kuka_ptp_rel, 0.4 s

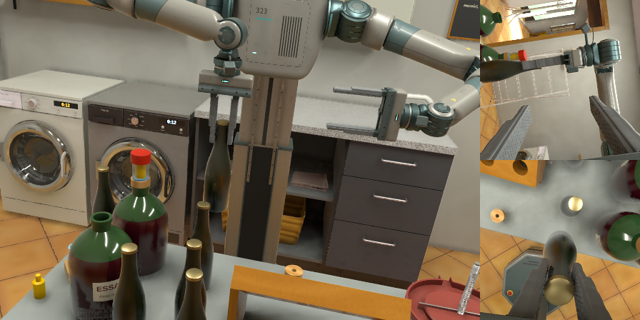R joints 97 31 -105 114 -89 78 82, 534 -112 384, -1 -1 -100, 0 -100 1, 34. L joints 55 70 -79 113 -5 47 -21, 478 168 481, 0 -100 0, 0 0 100, 85. Torso joints 924. Base. Camera 1573 -9 744, -93 -4 -37, -8 99 9

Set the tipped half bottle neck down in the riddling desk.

R: PTP_REL {A1 2.60, A2 5.39, A3 5.02, A4 2.03, A5 5.70, A6 -2.13, A7 -3.46}
R: GRIP(0.4)
L: PTP_REL {A1 0.08, A2 -0.06, A3 -0.02, A4 0.01, A5 -0.04, A6 -0.08, A7 0.11}
